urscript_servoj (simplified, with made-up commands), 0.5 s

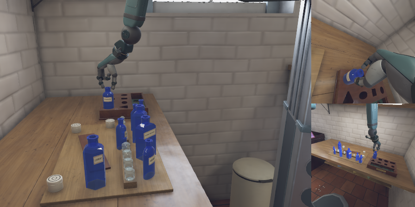R joints 11 76 89 -22 0, 632 -95 937, 0 0 -100, 98 -18 0, 21, tips 15 22 124, 15 72 125, 7 44 74. Torso joints 947. Camera 145 840 1159, 28 -92 -28, -96 -29 0
servoj([0.1899, 1.3216, 1.5570, -0.3830, -0.0059])
rq_move(198)
set_thumb([0.015, 0.022, 0.124])
set_index([0.015, 0.072, 0.125])
set_middle([0.007, 0.044, 0.074])
set_torso([0.947])

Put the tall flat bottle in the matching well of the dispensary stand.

servoj([0.1099, 1.1356, 1.8396, -0.4872, -0.1729])
set_thumb([0.015, 0.021, 0.124])
